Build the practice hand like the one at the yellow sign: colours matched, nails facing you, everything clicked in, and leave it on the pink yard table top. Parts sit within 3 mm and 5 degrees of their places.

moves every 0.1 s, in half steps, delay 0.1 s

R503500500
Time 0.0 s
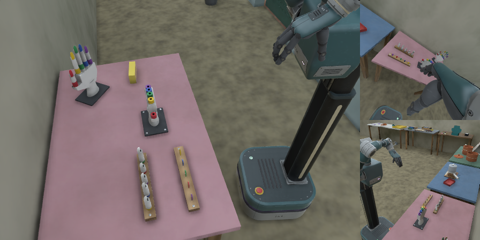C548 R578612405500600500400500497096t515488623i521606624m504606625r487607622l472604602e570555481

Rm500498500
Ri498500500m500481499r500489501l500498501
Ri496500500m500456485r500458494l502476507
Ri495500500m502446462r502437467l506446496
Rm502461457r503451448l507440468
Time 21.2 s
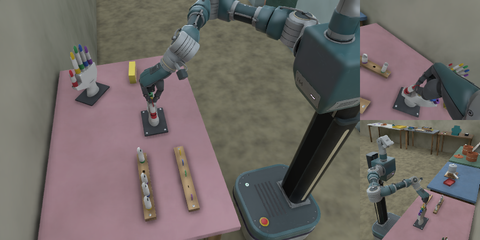C548 R471665424492600499401492487000t516540624i518553626m506545562r490543556l478542551e526621507

R503510497
Rt504512496
R502498499
hold
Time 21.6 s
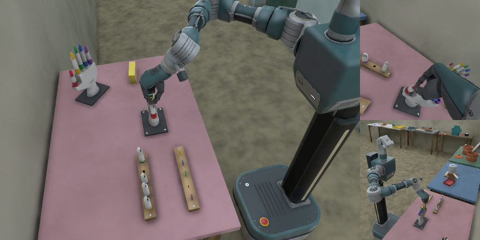C548 R471666424492600499401492487000t516540624i518553626m506545562r490543556l478542551e526622507

R502500499
hold
hold
hold
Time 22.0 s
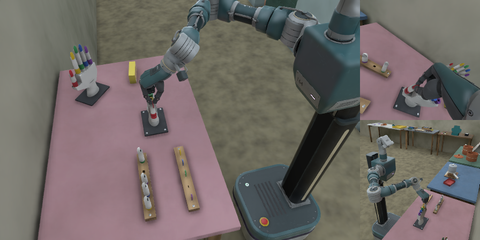C548 R471666424492600499401492487000t517540624i518553626m506545562r490543556l478542551e526622507

hold
R502504499
R502508499
R502512499
R503516500
R503522500
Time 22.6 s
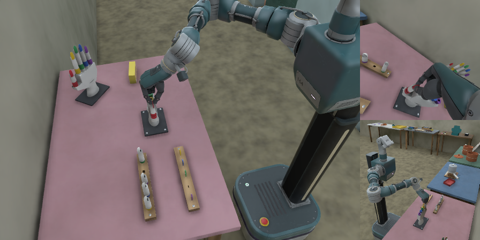C548 R471667424492600499401492487000t517540624i518553626m506545562r490543556l478542551e526622507

R502526499
R502528499
R504532499t500511496
R503536500
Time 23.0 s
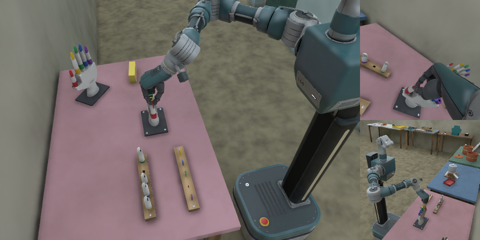C548 R471667424491600498401491487000t517540624i518553626m506545562r490543556l478542551e526623507

R503540500
R503544500
R500500500502500496500
R500500500502500496500
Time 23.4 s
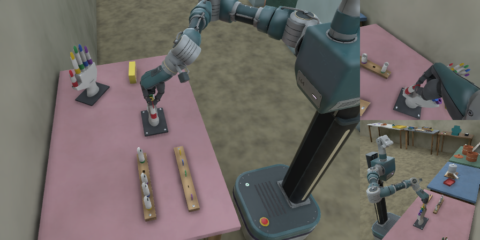C548 R471667424490599498401489487000t516540624i517553626m506545562r490543556l478542551e526623507

hold
hold
hold
hold
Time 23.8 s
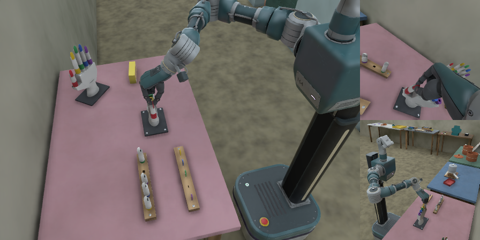C548 R471667424491600498401491487000t516539624i518552625m506545562r490543556l478542551e526623507

R504496499502500499500
R504492499
Rt501513495i501489495
R503492500
hold
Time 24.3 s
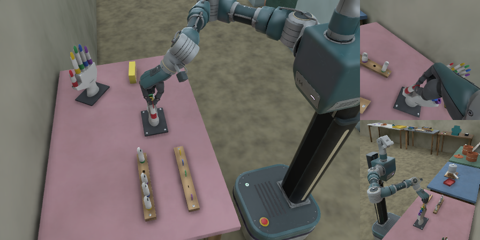C548 R471667424493600499401492487000t516539624i518553625m506545562r490543556l478542551e526622507

R502492499
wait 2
R502494499t500506498i500494498
Rt500501500i500501500
R503498500t500499500
Rt500499500i500502500
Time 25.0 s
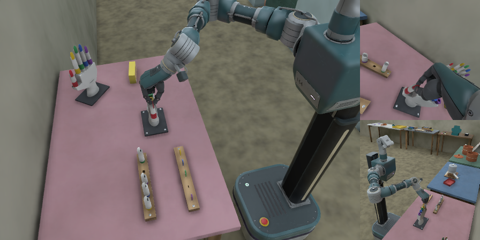C548 R471666424492600499401492487000t516538624i517554625m506545562r490543556l478542551e526622507

R503502497t500499500i500502500
R503498497t500498500i500503500
R503490497t500496500i499505500m500499504r500498503l501498502
R503480497i499505500r500499503l501497503
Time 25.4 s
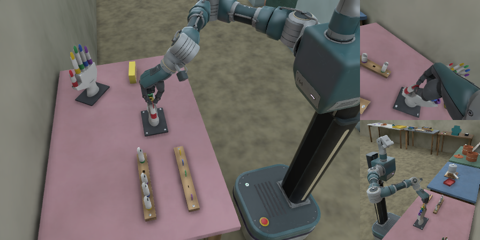C548 R471666424492600499401492487000t516536624i517556625m506545562r490543556l478542551e526622507

R505470496t499497500m500499508r500498506l501499505
R507464489m500500505r500500504l500500504
R515474467m500500503r500500502l500500502
R523494445502498499500i499500500m500500502r500500502l500500502e478488461
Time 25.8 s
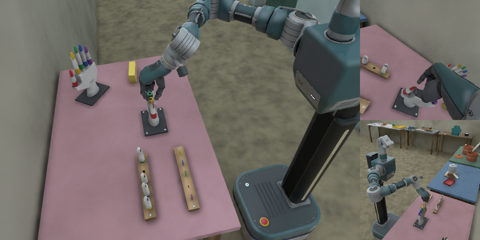C548 R471661423492600499401492487005t515533624i516561625m506544570r490541562l478539556e525620506

R532520428502496499500m500500502r500500502
R536538424500496500500m500500502r500500502l501500502
R542554428499496498500m500500502r500500502
R544562436m500500502l501500501
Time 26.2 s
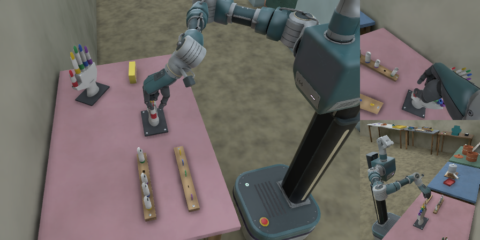C548 R476664411493600499401493485005t515533624i515561625m506544572r490541564l478539558e520620497

R544570446500496500500r500499501l500500501
R544576456r500499501e488532466
R544580469500496500500
R544582478500496500500
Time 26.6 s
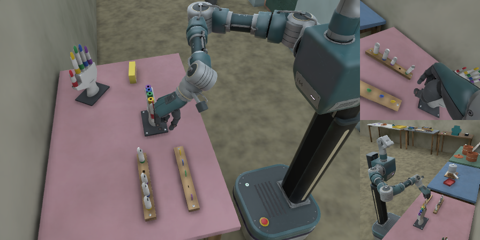C548 R485678399493600499402493483005t515533624i515561625m506544574r490541566l479539559e517627487

R540578488
R532568495500498500500
R520554499500498500500
R513544500e503518500
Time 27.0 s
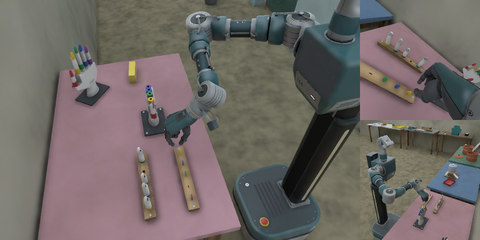C548 R492693397493600499402493481005t515533624i515561625m506544574r490540566l478539560e516635484

R507532499
R504522499
R502514499
R502510499
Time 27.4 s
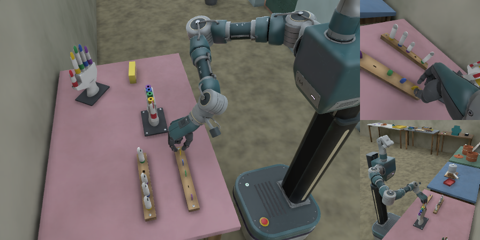C548 R494701397493600499402493480005t515532624i515561625m506544574r490540566l478539560e517639484

hold
hold
R502498499
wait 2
Rt500505500i501495500
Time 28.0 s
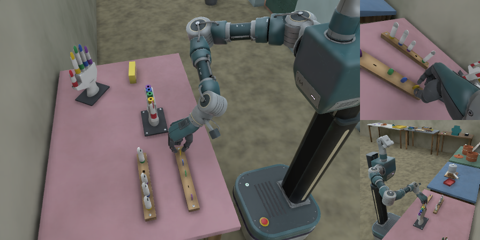C548 R493702397493600499402493480005t515532624i515561625m506544574r490540566l478539560e517639484

hold
Ri501495500
Rt500504500i500495500
Rt500504500i500495500
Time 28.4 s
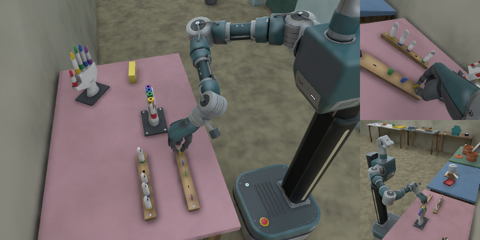C548 R493702397493600499402493480000t515537624i516556626m506544574r490540566l478539560e517639484

Rt500504500i501495500
Rt500504498i501495498
Rt501508497i502491496m500500497r500500498l501500498
Rt502514495i502488495r500500497
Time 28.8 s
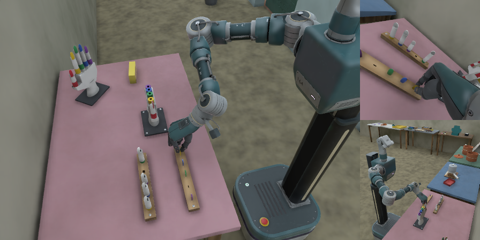C548 R493702397493600499402493480000t515537625i517552626m506544574r490540566l478539559e517639484

Rt502515495i501491496m500500497r500500497l501500497
Ri501492496m500500497r500500497
Rt501514495i501493496m500500497r500500497l501500497
Rt502514495m500500497r500500497
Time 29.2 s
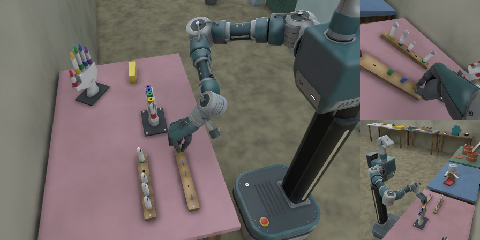C548 R493702397493600499402493480000t515537625i517550625m506544569r490540562l479539556e517639484

Rt502515495i502491496m500500497r500500497l500500498
Rt502513495m500500497r500501497l500500498
hold
R502492499t502511496i502487495m500500497r500501498l500501498
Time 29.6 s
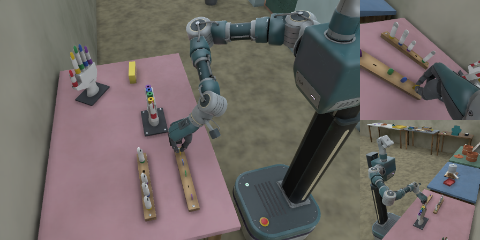C548 R494702397493600499402493480000t515540624i517554626m506544566r490541558l479539553e517639484

R502486499
R502476499
R502468496m500501499r499501499l500501499
R498458488
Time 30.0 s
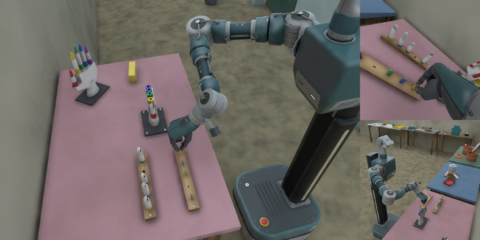C548 R493699397493600499402493480000t515540624i517553626m506544563r490541557l479540552e517638484

R491450476499502498500
R483446457500502497500r500501499l500501500
R475444441500502497500e485468443
R471446426500502497500e485466430
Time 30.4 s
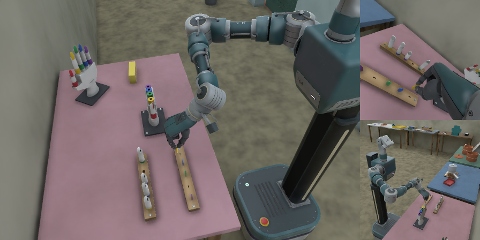C548 R491689391494600499402494481000t515540624i517553626m506545563r490542556l478542551e515634481

R467448421500504497500
R466452417
R463458414500502497500
R462462412500502497500
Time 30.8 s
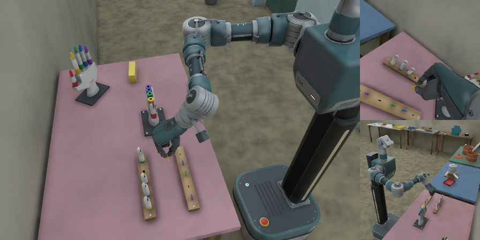C548 R483679375497600499402496483000t515540624i517553626m506545563r490543556l478542551e513628465

R461466411499504498500
R463474409500504500500e513484402
R461486411500504500500
R467506421
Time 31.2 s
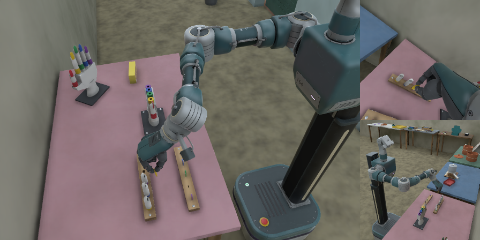C548 R475673357499600500401499485000t515540624i517553626m506545563r490543556l478542551e514626446

R474526439499502498500
R485538466
R493538485
R500532497498502501500
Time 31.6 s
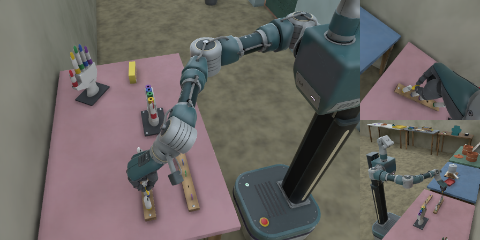C548 R470678346500600500401500487000t515540624i517553626m506545563r490543556l478542551e518627431

R503524500
R503516500t503510497
R503510500
hold
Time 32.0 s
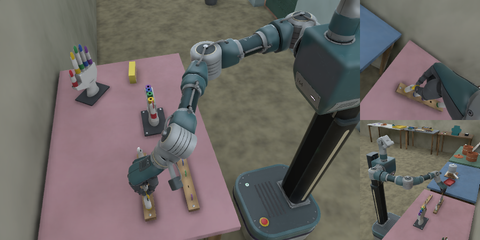C548 R470683346500600499401500487000t516539624i517553626m506545563r490543556l478542551e519631430

R503500500
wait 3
R501502502501500504500
R501506502502498512500
R501510502503498516500
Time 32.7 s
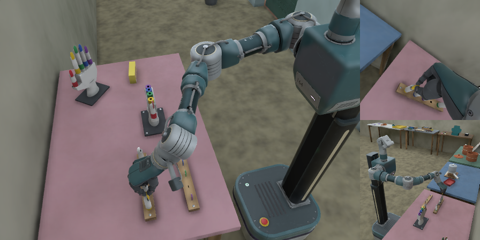C548 R470683346499600499401499487000t516539624i518553626m506545563r490543556l478542551e519631430

R501510502502500512500
R503510500
R503512500e502500496
R503512500
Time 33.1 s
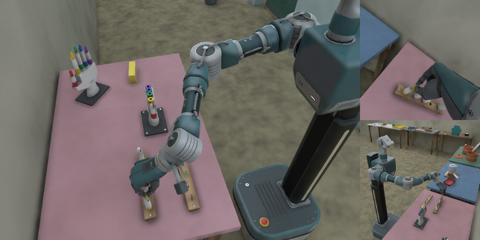C548 R469685346492600500401492487000t516539624i518553626m506545563r490543556l478542551e518632431

R502510499
R503508500
R503504500t503512496i501489495
R501500502
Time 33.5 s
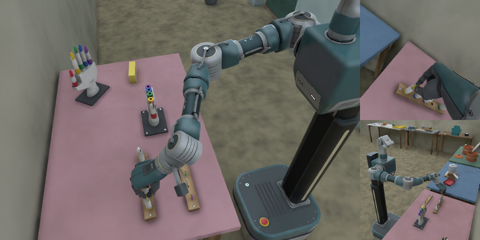C548 R469687346491600500401492487000t516539624i518553626m506545563r490543556l478542551e519632430

hold
hold
hold
hold
hold
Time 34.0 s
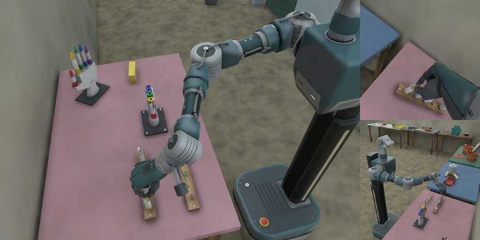C548 R469687346492600500401492487000t516540624i517553625m507545563r490543556l478542551e519632430

R503504500
R503510500
R503514500
R501516502
hold
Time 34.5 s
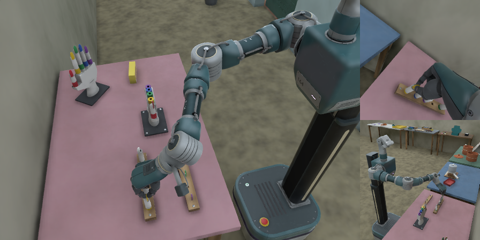C548 R469688346491600500401491487000t516540624i517553625m507545563r490543556l478542551e519633430

hold
R503504500
R501496502
hold
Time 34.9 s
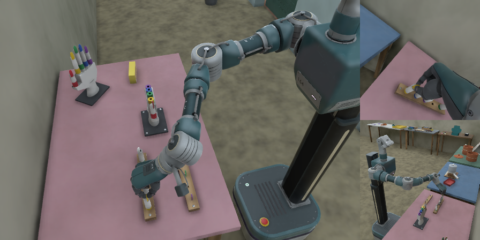C548 R469688346491600500401492487000t516540624i517553625m507545563r490543556l478542551e519633430

R503498500
R504498499
hold
hold
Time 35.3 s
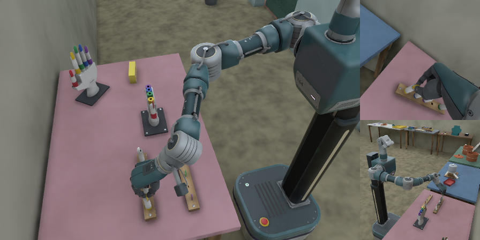C548 R469687346492600500401492487000t516540624i517553625m507545563r490543556l478542551e519632431

R503492500
R503484500
R503472500
R503462500
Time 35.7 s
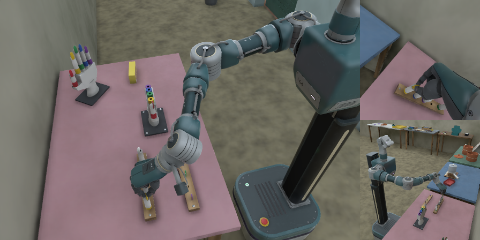C548 R469686346492600500401492487000t516540624i517553625m507545563r490543556l478542551e519632431

R503446503
R501432507
R502418519
R501408533e490446532
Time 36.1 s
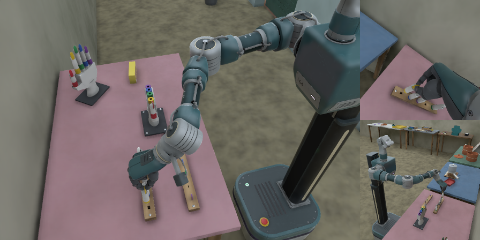C548 R469674347492600500401492487000t516540624i517553625m507545563r490543556l478542551e518627432

R502408553
R501412568501500502500
R502422581
R501432590
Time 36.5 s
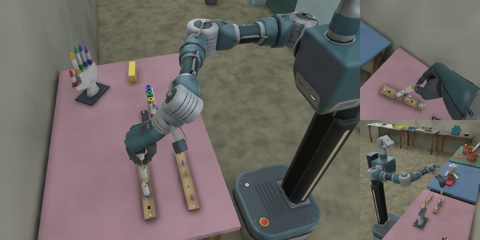C548 R469656358491600500401491487000t516540624i517553625m507545563r490543556l478542551e515617442

R501444597e492474592
R501450600500500500500e497478598
R502458604e501484597
R500462605e507490597
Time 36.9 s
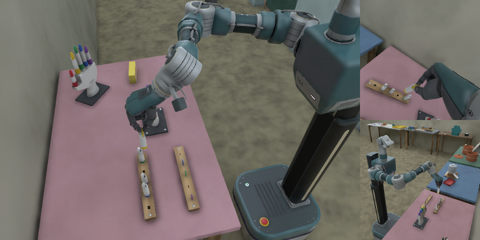C548 R469645378491600500401491487000t516540624i517553625m507545563r490543556l478542551e513612460

R502468607e514492600
R502472607t502511496
R503476608
R500480608
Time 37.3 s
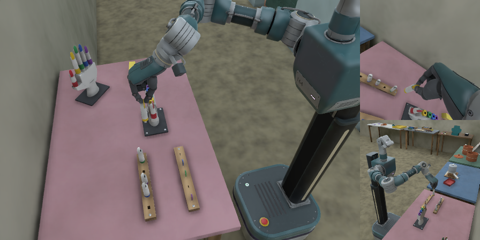C548 R469639400491600500401491487000t516540624i517553625m507545563r490543556l478542551e516610481

R501488610500500500500
R502494607e541512595
R502500594501500502500e541510582
R502508578e537510565
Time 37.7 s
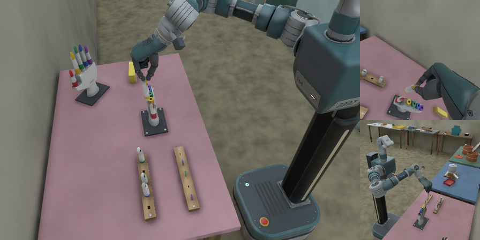C548 R469637423491600499401491487000t516540624i517553625m507545563r490543556l478542551e523612500

R502518553
R501524533
R503524513
R503522503
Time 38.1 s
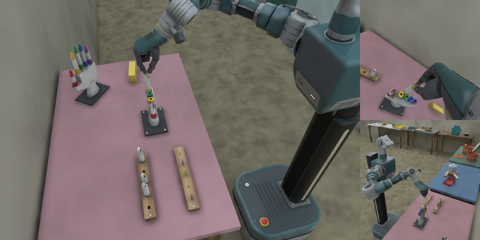C548 R469641433490600500401490487000t516540624i517553625m507545563r490543556l478542551e529614511

R504518499
R502514499
R502508499
R503506497
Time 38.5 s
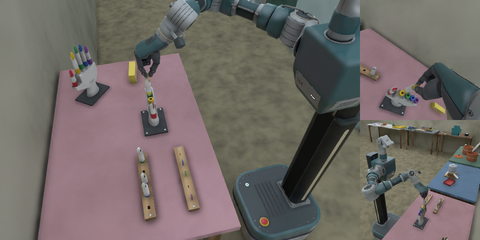C548 R469644434490600500401490487000t516540624i517553625m507545563r490543556l478542551e529616512

R503506497
hold
R503502497
R503502497
